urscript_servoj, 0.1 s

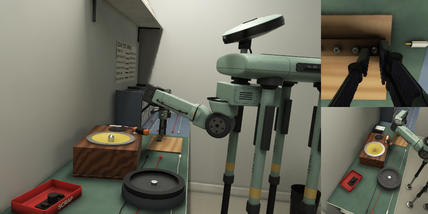R joints 32 105 99 82 74 84 -99, 404 -557 40, 0 1 -100, -22 -97 -1, 16. Torso joints 612. Base. Camera 618 1108 462, -11 -98 -15, -99 10 7
servoj([0.5545, 1.8310, 1.7285, 1.4342, 1.2896, 1.4641, -1.7257])
rq_move(221)
set_torso([0.612])
set_base([0.000, 0.000, 0.0000])

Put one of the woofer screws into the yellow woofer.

servoj([0.5484, 1.8320, 1.7268, 1.4442, 1.2942, 1.4556, -1.7303])
rq_move(238)
